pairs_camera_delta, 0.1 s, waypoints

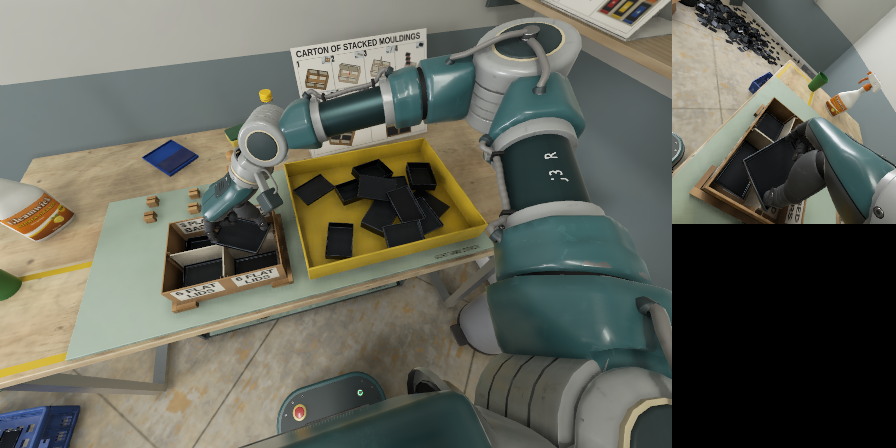R -194 16 519, 1 55 83, -96 25 -16, 55, tips 13 -1 125, 14 94 126, 6 44 74, -10 40 66, -21 39 60. Base. Camera 578, 0 -56 -83

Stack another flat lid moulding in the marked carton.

position x=-72 y=+24 z=-14 rotation rx=-0.2 ry=-11.1 rz=-16.4 grip=+10 thumb thumb_x=+0 thumb_y=-6 thumb_z=-1 index index_x=+0 index_y=+7 index_z=-2 middle middle_x=+0 middle_y=+0 middle_z=+0 ring ring_x=-1 ring_y=+0 ring_z=-1 little little_x=+1 little_y=+0 little_z=-1 | base forward=+0 left=+0 turn_left=+0.0
